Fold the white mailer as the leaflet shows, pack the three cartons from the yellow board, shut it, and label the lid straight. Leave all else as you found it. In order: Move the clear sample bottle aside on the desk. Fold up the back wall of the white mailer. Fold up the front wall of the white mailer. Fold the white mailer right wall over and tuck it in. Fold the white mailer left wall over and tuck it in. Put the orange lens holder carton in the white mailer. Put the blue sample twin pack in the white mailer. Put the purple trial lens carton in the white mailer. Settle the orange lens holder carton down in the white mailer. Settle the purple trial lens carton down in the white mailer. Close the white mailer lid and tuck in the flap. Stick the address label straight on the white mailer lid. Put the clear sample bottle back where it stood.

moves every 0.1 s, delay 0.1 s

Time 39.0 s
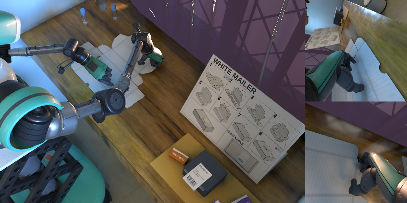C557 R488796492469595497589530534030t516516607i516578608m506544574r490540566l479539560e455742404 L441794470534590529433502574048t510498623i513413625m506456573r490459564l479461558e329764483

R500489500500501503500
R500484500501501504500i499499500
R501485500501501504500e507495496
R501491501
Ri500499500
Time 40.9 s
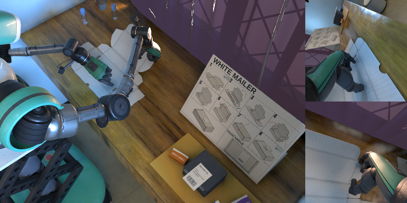C557 R484781488463593497584534542029t516516607i516578607m506544574r490540566l479539560e460742398 L441794470534590529433502574048t510498623i512413625m506456573r490459564l479461558e329764483

R493485486504481499500t499497502i499502503
R494486487505482499500t500497504i499503506
R495487488505482499500t500497504
R497489489505482499500t500497506i500503508
R498492489506482500500t500497504i500500505
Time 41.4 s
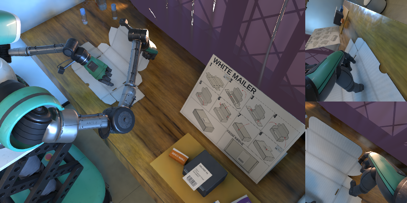C557 R479771480468595493567527570038t515512611i514586614m506544574r490540566l479539560e464745387 L441794470534590529433502574048t510498623i512413625m506456573r490459564l479461558e329764483

R499494490507482500500t500496507i501501508
R499495491507482499500t500497504i501498505
R500496491506482499500t500495507i502498507
R500497492506482500500i502494505
R501500493506482500500t500496504i502495504
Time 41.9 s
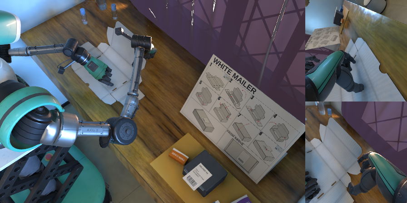C557 R478767474473596495541516590047t515507620i514593624m506544574r490540566l479539560e466746377 L441794470534590529433502574048t510498623i513413625m506456573r490459564l479461558e329764483

R503503494506482500500t503496502i502495502
R505506496504482502500t500494501i501499501
R508510499503482503500t499494500i501502500
R511513502502481504500t498495500i501502500
R513517504501481504500t499495500i501504499
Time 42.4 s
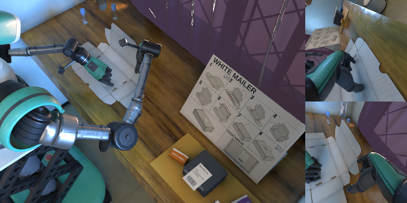C557 R479767471473596496510507599056t516499624i515595627m506544574r490540566l479539560e467747374 L441794470534590529433502574048t510498623i513413625m506456573r490459564l479461558e329764483

R513520506500481504500t500496500i501503499
R512523507499482505500t501496500i501505499
R509531508497483505500t501497500i501505499
R506537508496486505500t500497500i500508498
R501541505496491503500t500497499i501507497
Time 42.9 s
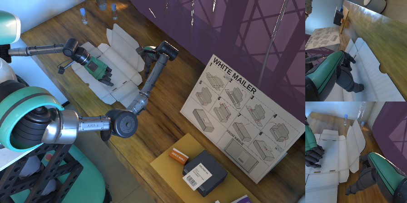C557 R484777472468594487477506597066t515491624i516600626m506544574r490540566l479539560e466742385 L441794470534590529433502574048t510498623i512413625m506456573r490459564l479461558e329764483

R496539501497496501500i500505498
R491531495498498501500t500497499i500505498
R486519491499498502500
R485504490499497500500
R486491490500496497500i500501499
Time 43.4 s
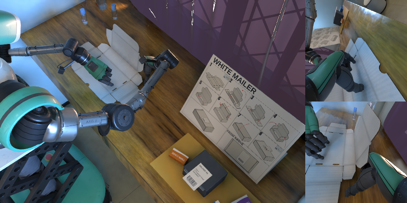C557 R480792471465592480467508594072t515488623i516607623m506544574r490540566l479539560e463744389 L441794470534590529433502574048t510498623i513413625m506456573r490459564l479461558e329764483

R483486489502495492500e505509471
R479486486504494488500i505498502
R473492483503495489500i507497502
R470500481
R474509482497498503500i508497502
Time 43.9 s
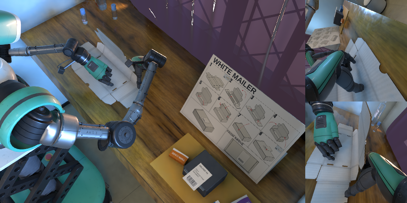C557 R471784464480597485464507593073t515488623i511608622m506544574r490540566l479539560e464750374 L441794470534590529433502574049t510498623i513413625m506456573r490459564l479461558e329764483

R481514485495499509500i506497502
R487517490495499510500i507497502
R490519493495499508500i507496502
R493518495i507496502
R494517496
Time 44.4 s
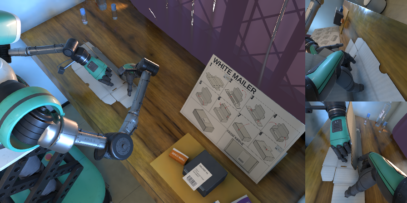C557 R463788457471594482464506593073t515488623i514607623m506544574r490540566l479539560e462754367 L441794470534589529433502574048t510498623i512413625m506456573r490459564l479461558e328764483

R494516497
Ri508493503
Ri508492504
Ri508491504
Ri508490504
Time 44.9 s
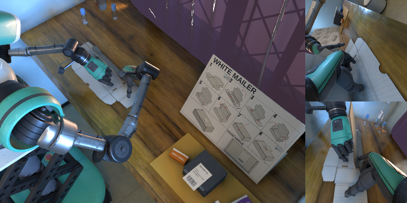C557 R462789457469594485465503594074t515488623i514609622m506544574r490540566l479539560e461755365 L441794470534589529433502574049t510499623i512413625m506456573r490459564l479461558e328764483

R494514499i508489504
R494516499
R495517499i509488504
hold
R494517498i508487504
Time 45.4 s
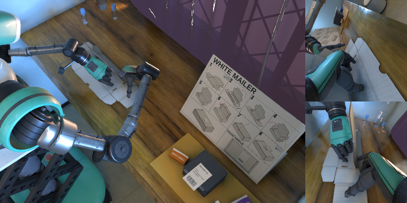C557 R462789457469594486465503594073t515488623i515608622m506544574r490540566l479539560e461755365 L441794470535589529433502574049t510499623i512413625m506456573r491459564l479461558e328764483

Ri507485505
Ri507483505
hold
Ri506483505
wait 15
Ri505484504
hold
hold
Ri505484505
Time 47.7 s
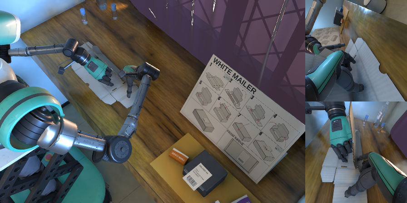C557 R462789457468594486465502594073t515488623i515607623m506544574r490540566l479539560e461755365 L441794470534589529433502574048t510498623i512413625m506456573r491459564l479461558e328764483

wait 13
Ri506484504
hold
hold
Ri506484505
hold
hold
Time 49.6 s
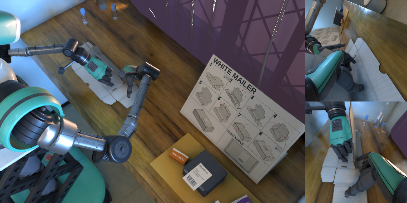C557 R462789457468594486465502594073t515488623i515607623m506544574r490540566l479539560e461755365 L441794470534589529433502574049t510498623i512413625m506456573r491459564l479461558e328764483

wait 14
R495516498t500503501i506479505
R496512500493496498500i506482505
R498507502493496497500t500503501i506481505
R500502503494496496500
R503498504495497496500t500503501i503487504
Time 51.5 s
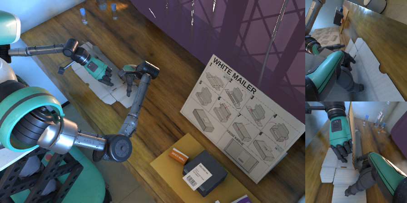C557 R462789458470594485465503594069t515490624i516604624m506544574r490540566l479539560e461755366 L441794470534589529433502574048t510498623i512413625m506456573r491459564l479461558e328764483

R510495510498497493500t500503501i502489503
R518493516501499490500t500504500i500492501
R521498517501505494500t500505501i498497501 L500519505
R521506513501512501500t500516503i498491501m500500498r500500498l500500498 L499518505
R518510506501516505500t501531502i500476500m500500497r500500497l501500497
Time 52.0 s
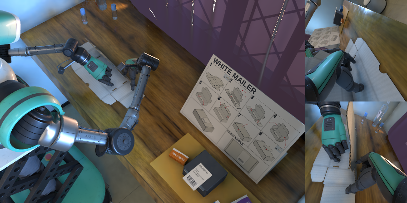C557 R468786463480597486466507594057t515495625i517591628m506544574r490540566l479539560e463752371 L440794470534589529433502574048t510498624i512412625m506456573r491459564l479461558e328764483

R515510500501518506500t501535500i501470499m500500497 L500517504
R513508495502519506500t502534496i502471495m500500497r500500497l501501497
R512508492502519505500t501519496i501485496m500500497r500500497
R511507490502519505500t500512497i501490496m500500497l500500498
R511507490502519506500t499509497i502488495m500500497r500500497l500500498
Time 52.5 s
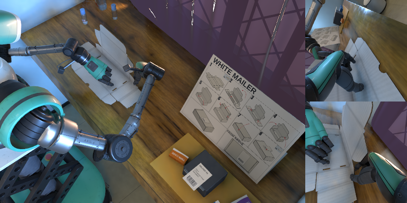C557 R475789463468595497497502600001t518535625i517559627m506544570r490540562l479540556e461755364 L440794470534590529433502574048t510497624i512411625m506456573r491459564l479461558e328764483

R512508489502519506500t498507495i502487493m500500497l500500498
R511507489501517505500t497505495i502488492m500500497r500501497l500501498
R507505493501511503500t500503495i500499496m500500497r500501497l500501498
Rt498462503i497540504m500500506r500500505l500499504
Rt498463504m500501508
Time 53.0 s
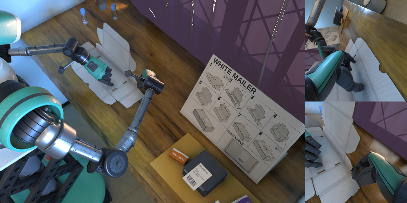C557 R479791458461592511527499596000t517541621i519551621m506544565r490541558l479541553e458758354 L440794470534590529433502574048t510497624i512412625m506456573r491459564l479461558e328764483

Rt498467503m500500509
R502502502
Rr500500502l500500502
L502501501500500500500
Rr500500502
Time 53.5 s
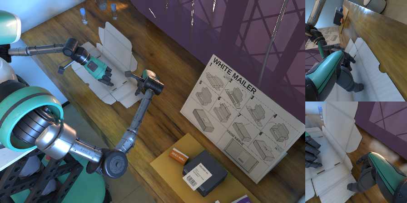C557 R479791458461591512527499596048t515504624i515590626m506544574r490540564l478539558e458758353 L440794470534590529433502574048t510497624i512411625m506456573r491459564l479461558e328764483

L502502501
hold
R499500499
L500506501
L499515503498500502500
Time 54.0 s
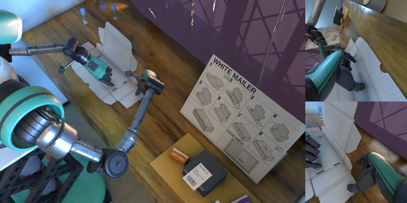C557 R479791458461591512527499596048t515503624i515590626m506544575r490540566l478539559e458758353 L441794471534589529432501574048t513497624i515410625m506456573r491459564l479461558e329764483

L499522504497501502500
L498523505497501502500
hold
hold
hold
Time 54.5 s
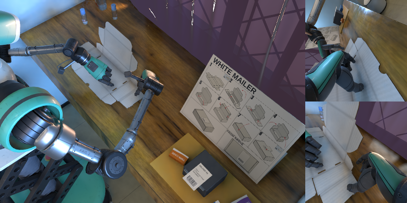C557 R478791457461592512527499596048t515503624i515590626m506544575r490540566l478539559e457758353 L440794470533590529432502573048t510497623i512410625m506456573r491459564l479461558e329764483

R509501501499492500500t500497500i499503500
R516500499498484499500
R520500499497481499500t500495500i499505500
R519501500497481499500t500498500i500502500
R519500500497480499500t500495500i500505500
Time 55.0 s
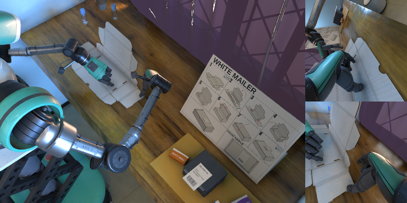C557 R483791456461592503509501600053t515500624i515593626m506544575r490540566l478539559e461755359 L440794470533590529432502573048t509497623i512410625m506456573r491459564l479461558e328764483

R519500501497480499500
R517500504497482499500t500494500i500505500
R512501507497484499500t500497500
R504502512497487500500t501495499i501504499
R496503517497490500500i501504499
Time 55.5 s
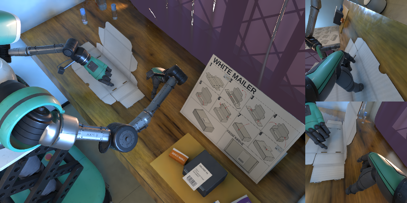C557 R491790456465592486476505597064t515493624i514600625m506544575r490540566l478539559e467747374 L440794470533590529432502573048t509497623i512410625m506456573r491459564l479461558e328764483

R487504523497492501500t500495499i500506498
R481504526498495501500
R477503525499496499500
R477499519500497497500i500502499
R475492507502498493500
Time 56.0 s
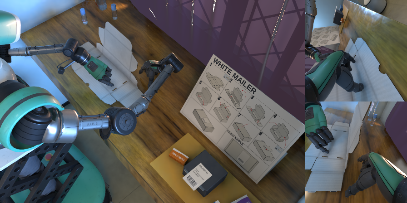C557 R483790465467592478464509593071t515488623i515604624m506544575r490540566l478539559e465744387 L440794470533590529432502573048t509497623i512410625m506456573r491459564l479461558e329764483

R474487494504499489500
R472490485505499489500
R471495482503499493500
R475504483499500502500
R481511486496501510500i501505499
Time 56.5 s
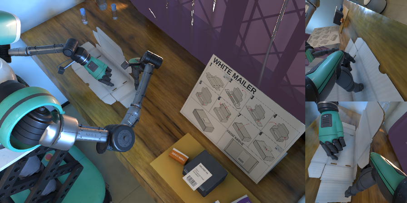C557 R469785462483597483463509592070t515488623i514601625m506544575r490540566l478539559e463751372 L440794470533590529432502573048t509497623i512410625m506456573r491459564l479461558e328764483

R487516490495500511500i502505498
R491517493496499509500i504505499
R493517496i506503500
R493518498i508501501
R493516499i509499502
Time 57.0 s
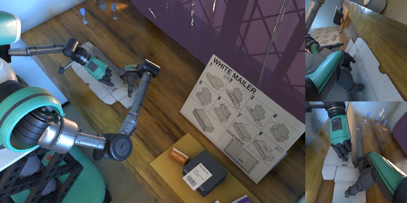C557 R463789456470594482464507593073t515488623i510608622m506544575r490540566l478539559e461755367 L440794470534590529432502573048t509497623i512410625m506456573r491459564l479461558e328764483

R494515500i510498502
Ri511497503
Ri512496503
Ri512496503
R492515499i512495503
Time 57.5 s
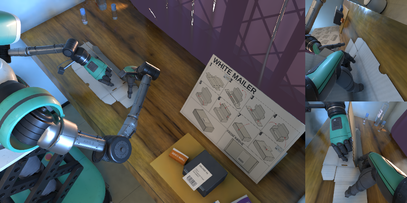C557 R463790456469594485466504594073t515488623i512608622m506544575r490540566l478539559e461755366 L440794470534590529432502573048t509497623i512411625m506456573r491459564l479461558e328764483

R491516498i512494503
R490517497
R490518497i513493504
Ri514491504
Ri514490505
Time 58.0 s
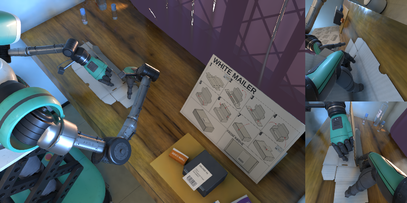C557 R463790456469594486467503594074t515488623i512610621m506544575r490540566l478539559e460756364 L440794470534590529432502573049t509497623i512411625m506456573r491459564l479461558e328764483

Ri514489505
Ri514488505
Ri514487505
Ri514487505
Ri514486505
Ri514485505
hold
Ri514484505
Ri514483505
R489517497
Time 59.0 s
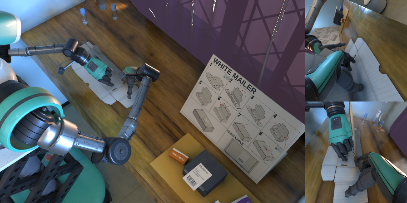C557 R463790456469594487468503595073t515488623i514609622m506544575r490540566l478539559e460756364 L440794470534590529432502573048t509497623i512410625m506456573r491459564l479461558e328764483

Ri514482506
hold
Ri514482505
Ri514482505
hold
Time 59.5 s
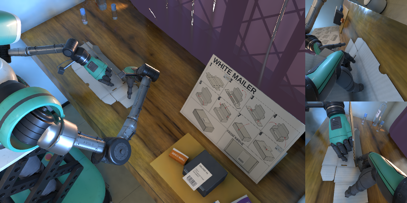C557 R463790456469594487468503595073t515488623i515608623m506544575r490540566l478539559e460756364 L440794470534590529432502573048t509497623i512410625m506456573r491459564l479461558e328764483

hold
hold
R489517497492493500500
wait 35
Ri513483505
hold
hold
hold
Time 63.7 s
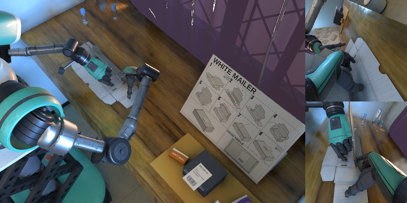C557 R463790456469594487468503595073t515488623i515608623m506544575r490540566l478539559e460756364 L440794470534590529432502573048t509497623i512410625m506456573r491459564l479461558e328764483

hold
hold
hold
hold
hold
hold
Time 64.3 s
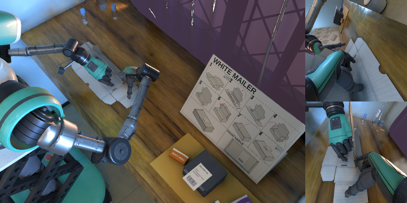C557 R463790456469594487468503595073t515488623i515608623m506544575r490540566l478539559e460756364 L440794470534590529432502573048t509497623i512410625m506456573r491459564l480461558e328764483

hold
hold
hold
hold
hold
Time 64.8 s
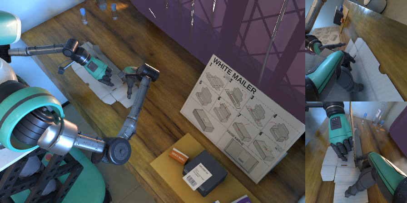C557 R463790456469594486468503595073t515488623i515608623m506544575r490540566l478539559e460756364 L440794470534590529432502573048t509497623i512410625m506456573r491459564l480461558e328764483

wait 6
Ri512483505
hold
hold
R490516497t500503501i511478506
R492512500t500502501i512481505
R493508503493493499500t501503501i512480505
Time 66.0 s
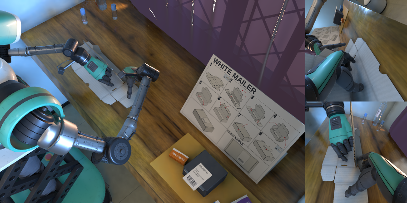C557 R463790456469594486468503595072t515488623i515607623m506544575r490540566l478539559e460756364 L440794470534590529432502573048t509497623i512410625m506456573r491459564l480461558e328764483

R495504504494493498500t500502501
R497501505495493498500t500503501i506489504
R501499507497494496500i503491503
R506497510499495495500t500503500i499494501 L500521507
R514495515500498493500t500503501i497496501m500500499 L500519507
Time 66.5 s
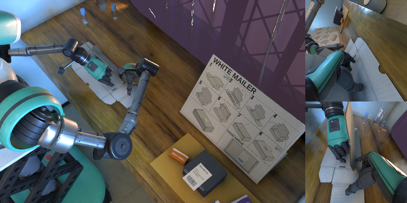C557 R463788459473595483465507594064t515492624i519599626m506544575r490540566l478539559e461754368 L440794470534590529432502573048t509497623i512410625m506456573r491459564l479461558e328764483

R521497517501502493500t500513503i497488502m500500497r500500498l501500499 L501517506
R522503515502508498500t501528503i499475501r500500497l501500497
R518508510501513504500t501533501i500470499m500500497
R514510503501516506500t502535497i502467495m500500497r500500497
R513509498502517506500m500500497r500500497l501501498
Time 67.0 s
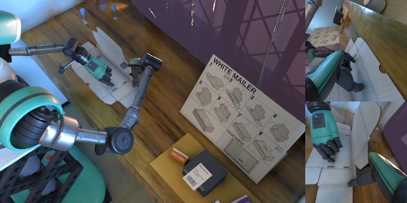C557 R471787465476596488475506597026t516518628i516573628m506544571r491540563l479539557e462753372 L440794471533590529432502573048t510496624i513410625m506456573r491459564l479461558e329764483

R511508493502518505500i501489498m500500497l501501498e498506478
R511508491501518505500t499508498i501491497m500500497r499500497l500500498
R511508490501518505500t498500500i501495498m500500497l500500498
R511508490502517505500t497502495i502491491m500500497r500501497l500500498
R511507490502517505500t497497496i501498494m500500497l500501498
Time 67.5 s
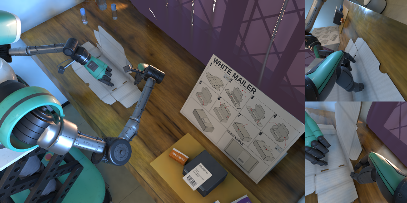C557 R476790462465594500506502600000t519539625i517558625m507544567r490540559l479540554e460756362 L440794471533590528432502574048t510496624i513410625m506456573r491459564l479461558e329764483

R510506491502516505500t499500496m500500497r500501498l500501498
R507505495501511504500t498464503i496539506m500500506r500499506l500499505
Ri497536506
Rt499471502m500500507
Rm500500505
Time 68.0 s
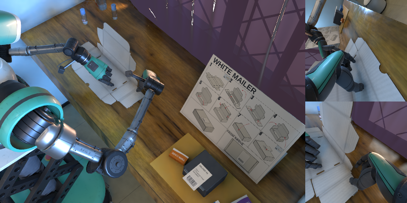C557 R479791458461591512528500596034t515514625i516582626m507543569r491540562l479539556e457758354 L441794470533590528432502574048t510497624i513410625m506456573r491459564l479461558e329764483

Rr500500502l500500502 L502501502500500500500
hold
L502502501
Rr500501501
hold
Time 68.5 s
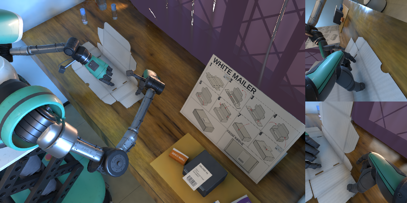C557 R479792459460591511528500596048t515503624i515590625m507543574r490540565l478539559e458758354 L441793471533590529432501573048t514497624i515410625m506456573r491459564l479461558e329764484

hold
L499509502498501501500
R500501500 L499516503
L498518504498501501500
L499518505
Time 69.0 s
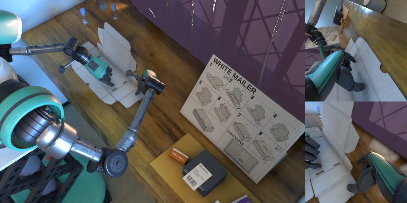C557 R479791458461591511527500596048t515503624i515590625m507543574r491540566l478539559e458758354 L441794471533590528432501574048t512497624i514410625m506456573r491459564l479461558e329763484

hold
hold
R488502496500503500500
R474502490500506500500
R467503488501504497500
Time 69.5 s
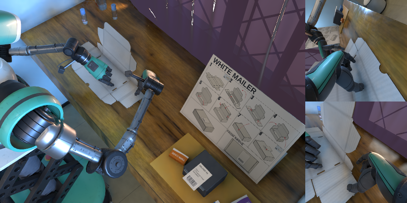C557 R477791457461591512529500596048t515503624i515590625m507543574r491540566l478539559e457758352 L441794470533590528432502574048t511497624i513410625m506456573r491459564l479461558e329763484

R468503492502499493500
R471504501502495488500
R475503511501493485500
R482502520500493483500
R489501525499495484500
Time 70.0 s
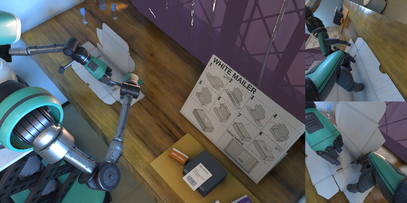C557 R462792455476596515527492596048t515503624i515590625m507543574r491540566l478539559e451760343 L441794470533590529432502574048t511497624i513410625m506456573r491459564l479461558e329764484

R498501527498497488500
R504501524497499493500
R506501515
R504501507i500503500
hold
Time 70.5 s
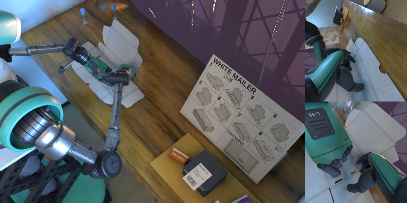C557 R460792465493599511520490597047t515503624i516588625m507543574r491540566l478539559e452763354 L441794470533590529432501574048t511497624i513409625m506456573r491459564l479461558e329764484

hold
Ri499504500
Ri499505500
hold
R502502499500500501500
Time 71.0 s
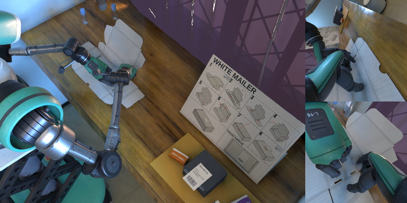C557 R460792465493599511520490597048t515503624i515588626m507543574r491540566l478539559e452763354 L441794470533590529432501574048t511497624i513410625m506456573r491459564l479461558e329764484

R502502486501499505500i499505499
R504501472502497510500
R514501470501496514500
R524501478499497515500i500498500
R520501490499498511500i501497500
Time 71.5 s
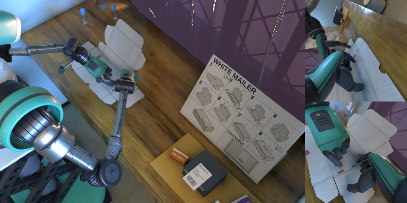C557 R462792456482597513518490598050t515503624i514594625m507543574r491540566l478539559e453759345 L441794470533590529432501574048t511497624i513409625m506456573r491459564l479461558e329764484

R510501498
hold
Ri500499500
hold
R501502502
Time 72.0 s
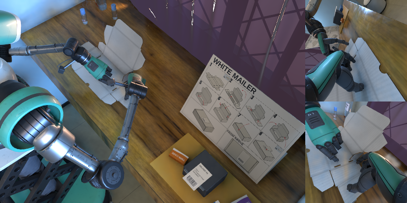C557 R466791453472595512517492598049t515503624i515591625m507543574r491540566l478539559e455757343 L441794470533590529432501574048t511497624i513409625m506456573r491459564l479461558e329764484

R500502501
hold
hold
hold
R497495486496504500500t500502498i500498497 L500514505
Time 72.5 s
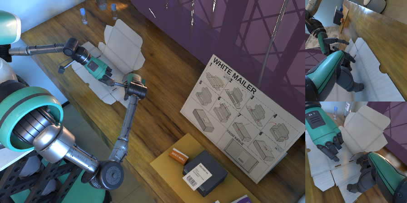C557 R466791452472595512517493598048t515503624i515590625m507543574r491540566l478539559e455758343 L441794470533590529432501574048t511497624i513410625m506456573r491459564l479461558e329764484

R490489473493507499500t500506499i500494500 L500510505
R476491477494509496500t501520499i501481499m500500498r500500498l500500499 L500505505
R464497492498509494500t500501498i500497493m500500501r499500500l500500501 L499500506
R457502505500509493500t500499493 L496495514496501502500
R458503512501509492500i499507492r500500501 L492492525495501504500
